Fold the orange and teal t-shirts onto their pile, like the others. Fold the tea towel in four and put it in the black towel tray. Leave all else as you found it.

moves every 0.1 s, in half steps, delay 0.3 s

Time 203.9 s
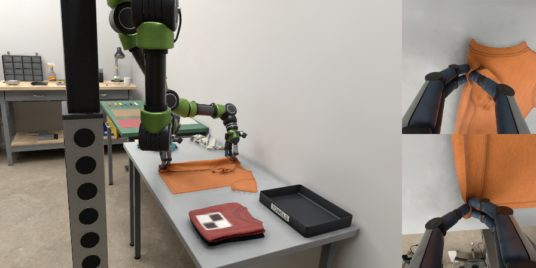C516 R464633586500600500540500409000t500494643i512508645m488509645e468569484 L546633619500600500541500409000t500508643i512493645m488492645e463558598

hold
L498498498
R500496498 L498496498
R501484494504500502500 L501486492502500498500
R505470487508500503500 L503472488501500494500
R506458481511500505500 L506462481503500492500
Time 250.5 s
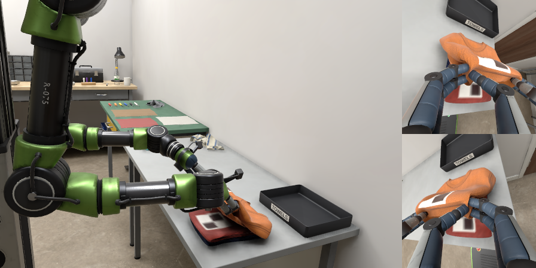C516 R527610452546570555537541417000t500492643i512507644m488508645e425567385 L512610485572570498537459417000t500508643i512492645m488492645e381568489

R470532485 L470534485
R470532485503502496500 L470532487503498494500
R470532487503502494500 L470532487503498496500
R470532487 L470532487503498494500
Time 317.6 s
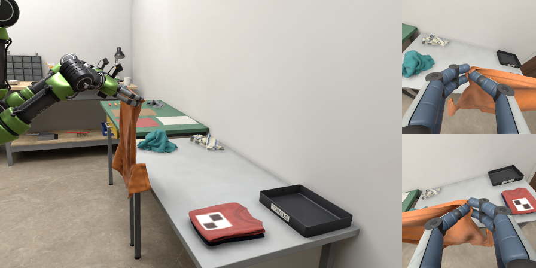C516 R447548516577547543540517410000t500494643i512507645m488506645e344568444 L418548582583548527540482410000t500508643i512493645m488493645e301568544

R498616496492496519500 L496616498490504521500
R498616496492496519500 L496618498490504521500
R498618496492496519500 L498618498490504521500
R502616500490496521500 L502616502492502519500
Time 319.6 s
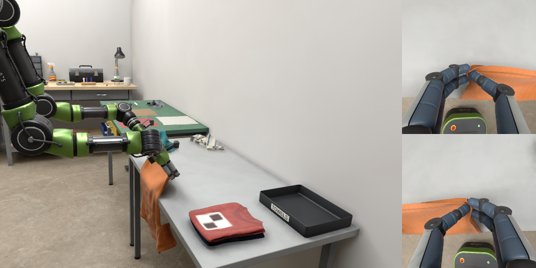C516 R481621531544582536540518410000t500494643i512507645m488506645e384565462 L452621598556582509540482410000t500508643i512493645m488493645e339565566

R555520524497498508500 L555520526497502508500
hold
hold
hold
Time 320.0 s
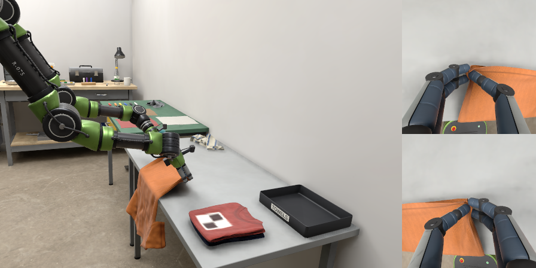C516 R494627536539586534540517410000t500494643i512507645m488506645e403556470 L465627603551586506540482410000t500508643i512493645m488493645e356556576

R496496498
hold
hold
hold
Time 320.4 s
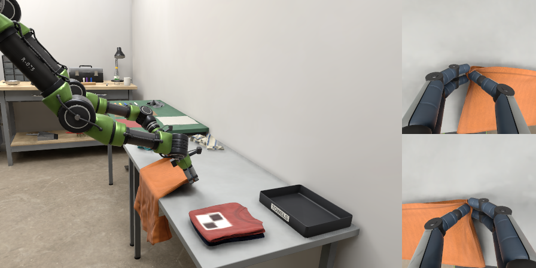C516 R498629538537587533540518410000t500494643i512507645m488506645e409551472 L468628605549587505540483410000t500508643i512493645m488493645e363551579

hold
hold
hold
hold
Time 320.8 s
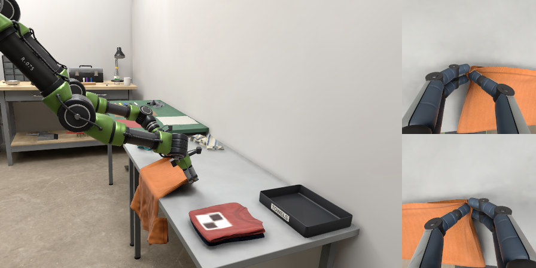C516 R498629538537587533540518410000t500494643i512507645m488506645e410551473 L468629605549587505540483410000t500508643i512493645m488493645e363551579

hold
hold
hold
hold
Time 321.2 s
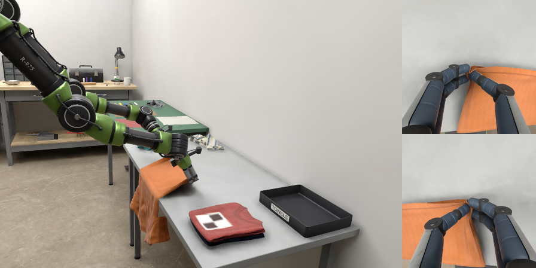C516 R498629538537587533540517410000t500494643i512507645m488506645e410551473 L468628605549587505540483410000t500508643i512493645m488493645e363551579

hold
hold
hold
hold
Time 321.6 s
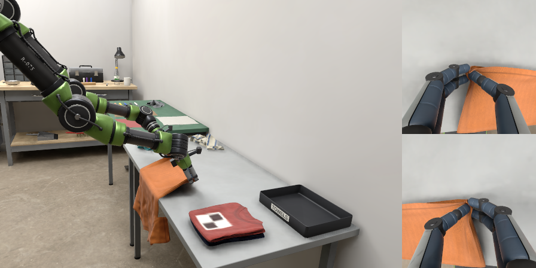C516 R498629538537587533540517410000t500494643i512507645m488506645e410551473 L468628605549587505540483410000t500508643i512493645m488493645e363551579

hold
hold
hold
hold
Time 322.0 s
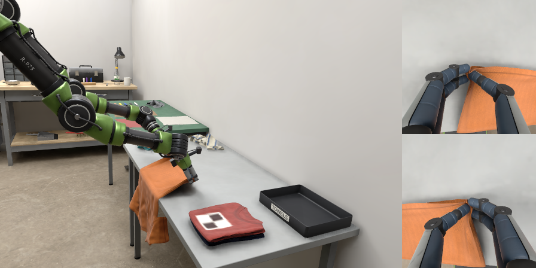C516 R498629538537587533540517410000t500494643i512507645m488506645e410551473 L468628605549587505540483410000t500508643i512493645m488493645e363551579

hold
hold
hold
hold
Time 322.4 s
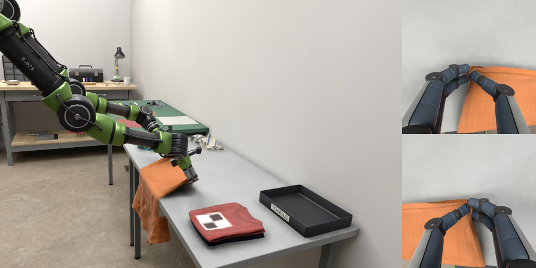C516 R498629538537587533540517410000t500494643i512507645m488506645e410551473 L468628605549587505540483410000t500508643i512493645m488493645e363551579

hold
hold
hold
hold
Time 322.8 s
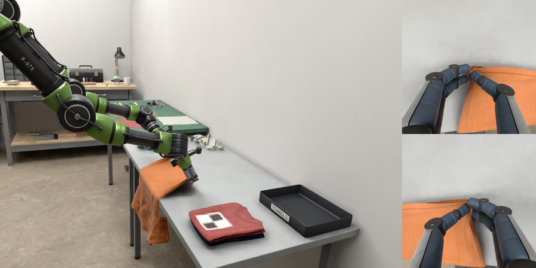C516 R498629538537587533540517410000t500494643i512507645m488506645e410551473 L468628605549587505540483410000t500508643i512493645m488493645e363551579

hold
hold
hold
hold
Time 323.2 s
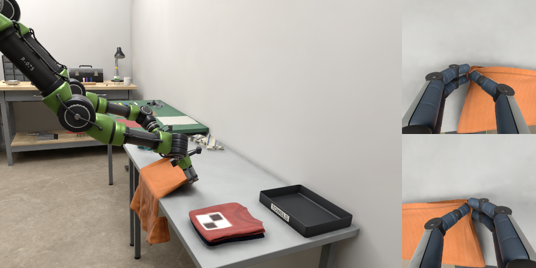C516 R498629538537587533540517410000t500494643i512507645m488506645e410551473 L468628605549587505540483410000t500508643i512493645m488493645e363551579

hold
hold
hold
hold
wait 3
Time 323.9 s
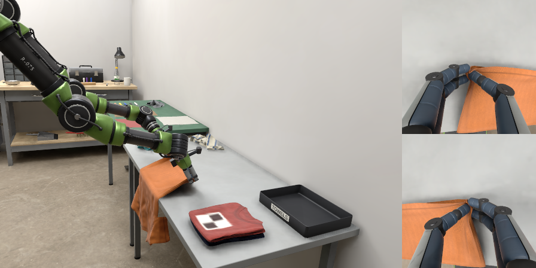C516 R498629538537587533540517410000t500494643i512507645m488506645e410551473 L468628605549587505540483410000t500508643i512493645m488493645e363551579

hold
B504500500
B510500500
B518500500
B525500500
B532500500
B538500500
B543500501
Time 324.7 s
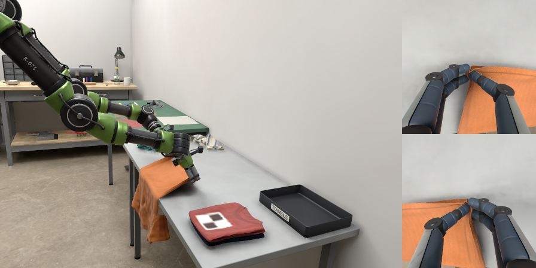C516 R501628539537587533540517410000t500494643i512507645m488506645e413551474 L471628606550587505540483410000t500508643i512493645m488493645e367551581

B547500501
B551500500
B553501500
B555501500
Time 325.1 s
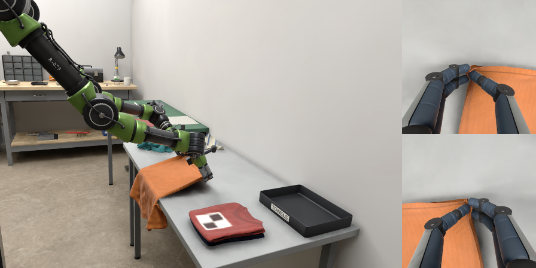C516 R515629546537587533540518410000t500494643i512507645m488506645e427551480 L485628613549587505540483410000t500508643i512493645m488493645e380550587

B555500500
B555500500
B552500501
B550500501
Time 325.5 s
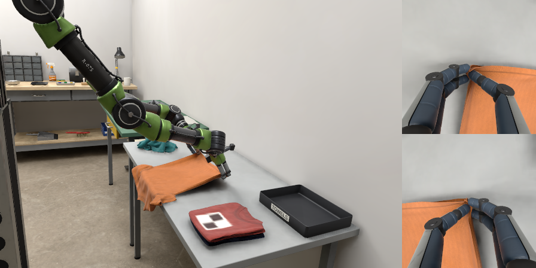C516 R535629555537587533540518410000t500494643i512507645m488506645e447551489 L505628622549587505540483410000t500508643i512493645m488493645e400551596

B546500500
B541500500
B535500500
B529500500
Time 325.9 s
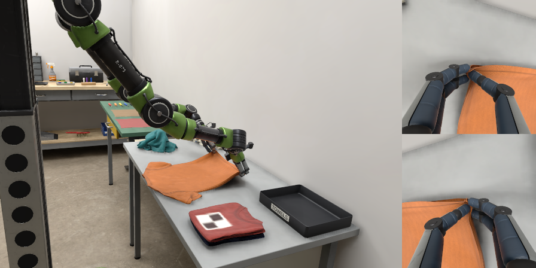C516 R555629564537587533540517410000t500494643i512507645m488506645e466551498 L525629631549587505540483410000t500508643i512493645m488493645e419551605

B523501500
B515500500
B508500500
hold
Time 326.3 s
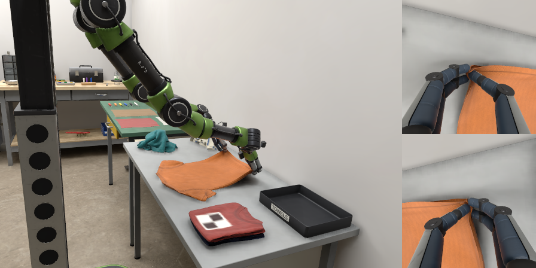C516 R569629570537587533540517410000t500494643i512507645m488506645e480551504 L539629637549587505540483410000t500508643i512493645m488493645e433551611

hold
hold
hold
hold
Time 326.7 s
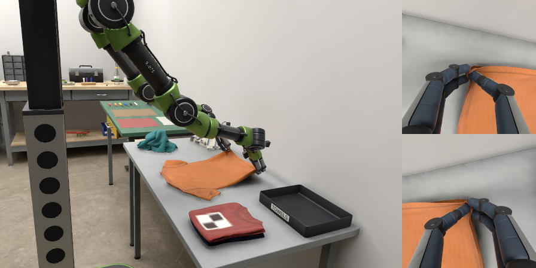C516 R572629572537587533540517410000t500494643i512507645m488506645e484551506 L543629639549587505540483410000t500508643i512493645m488493645e437551612

hold
hold
hold
hold
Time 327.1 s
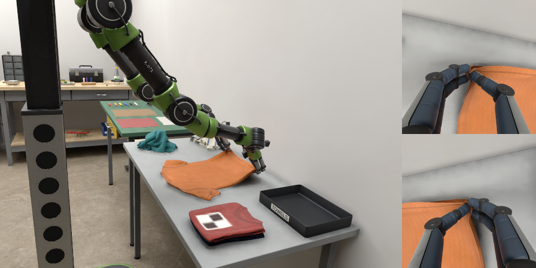C516 R572629572537587533540518410000t500494643i512507645m488506645e484551506 L542628639549587505540483410000t500508643i512493645m488493645e437551613

hold
hold
hold
hold
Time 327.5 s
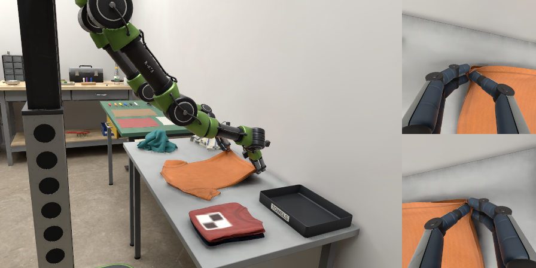C516 R572629572537587533540517410000t500494643i512507645m488506645e484551506 L542628639549587505540483410000t500508643i512493645m488493645e437551613

hold
L498496496
R495498495 L495498495 B501501500
R495498491 L495498491 B503503500
R494498487 L493498489 B504504500
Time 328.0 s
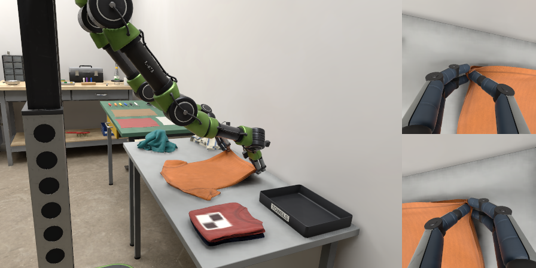C516 R572629572537587533540517410000t500494643i512507645m488506645e484551506 L543628639549587505540483410000t500508643i512493645m488493645e437551613

R492498485 L492498487 B505505500
R490498483 L492498483 B505505500
R489496479 L489496477 B507506500
R487498473 L487498471 B507507500
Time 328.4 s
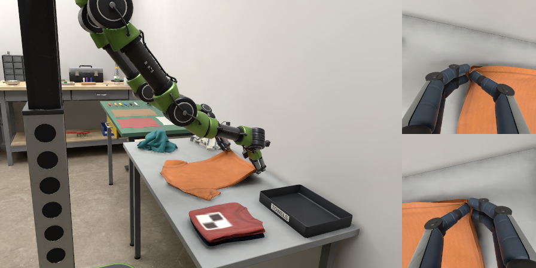C516 R572629572537587533540518410000t500494643i512507645m488506645e484552507 L543628639549587505540483410000t500508643i512493645m488493645e437551613

R486498469 L486498469 B508509500
R486498467 L486498467 B509509500
R484498466 L484498466 B510510500
R484498464 L484498464 B511510500
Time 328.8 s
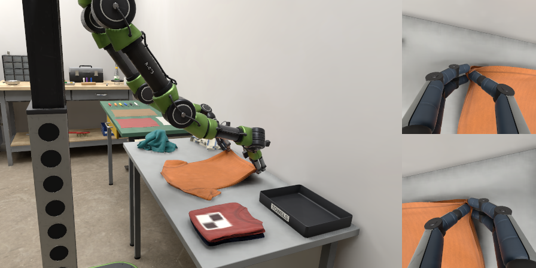C516 R573628572537587533540518410000t500494643i512507645m488506645e483554508 L543628639549587505540483410000t500508643i512493645m488493645e435554614

R483498462 L483500462 B511511500
R481498460 L483498460 B512511500
R481498458 L481498458 B512512500
R481498456 L481498456 B512512500
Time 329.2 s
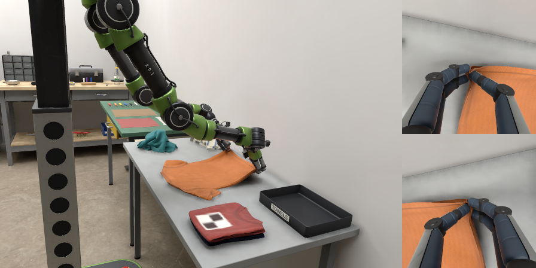C516 R573628572537587533540518410000t500494643i512507645m488506645e481557510 L543628639549587505540483410000t500508643i512493645m488493645e434557616

R481498456 L479500456 B512513500
R481498456 L480498454 B513513500
R481498456 L481498456 B513512500
R481500456 L481498456 B512512501
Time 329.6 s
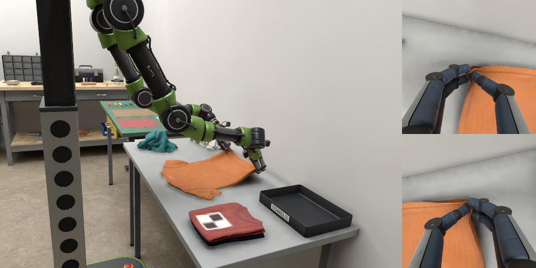C516 R573628573537587533540518410000t500494643i512507645m488506645e479559513 L543628639549587505540483410000t500508643i512493645m488493645e432560618

R482498454 L481498456 B512512501
R479498456 L479498456 B512512500
R481496458 L481498458 B512511500
R481500460 L483500458 B511511500
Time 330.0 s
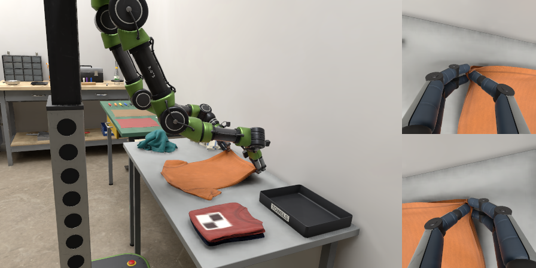C516 R573628573537587533540518410000t500494643i512507645m488506645e478562517 L543628640549587505540483410000t500508643i512493645m488493645e430563621

R483498462 L483498460 B511511500
R483500462 L483498462 B510510500
R484498466 L484498466 B510509500
R486498467 L486498467 B509509500
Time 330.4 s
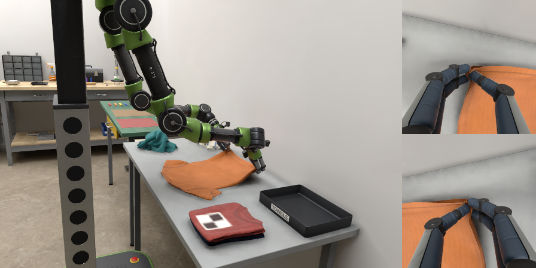C516 R572628573537587533540518410000t500494643i512507645m488506645e476564520 L542628639549587505540483410000t500508643i512493645m488493645e428564624

R486498469 L486498469 B508508500
R489500473 L489498473 B506507500
R489498477 L489498479 B506505500
R489498479 L490498481 B505505500
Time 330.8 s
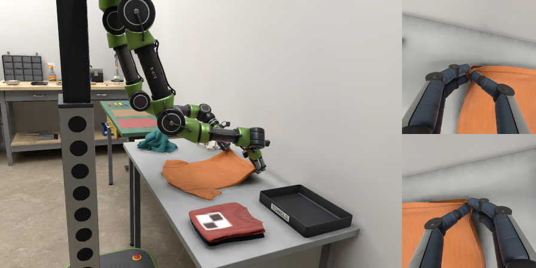C516 R572628572537587533540518410000t500494643i512507645m488506645e475565524 L542628639549587505540483410000t500508643i512493645m488493645e426566627

R492498485 L492500483 B504504500
R495500489 L494500487 B503503500
R495498493
L496498497
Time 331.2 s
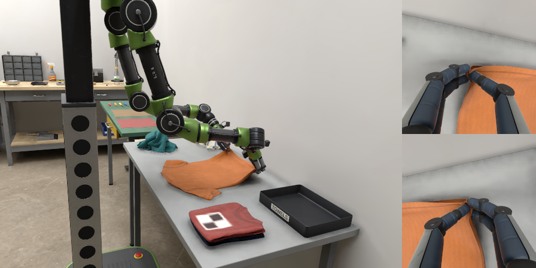C516 R572628572537587533540518410000t500494643i512507645m488506645e475565526 L542628639549587505540483410000t500508643i512493645m488493645e425566629

hold
hold
hold
hold
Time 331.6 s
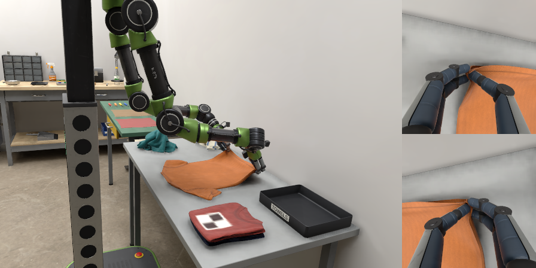C516 R572629572537587533540517410000t500494643i512507645m488506645e474566526 L542628638549587505540483410000t500508643i512493645m488493645e425567630

hold
R502506502495500505500 L502506502499502506500
R506512501489498511500 L506512503498502514500
R510518501486498516500 L511518507498502520500
R514520502484498518500 L511520509499502524500
